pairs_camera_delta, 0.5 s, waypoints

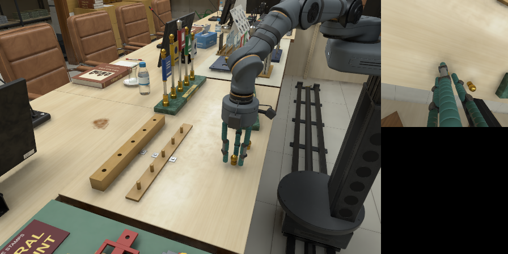R 137 94 830, -1 85 52, -63 -41 66, 40. Base. Camera 535, 0 -86 -52

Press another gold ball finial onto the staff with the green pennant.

position x=+0 y=+3 z=+1 rotation rx=-0.1 ry=-0.1 rz=+0.1 grip=-30
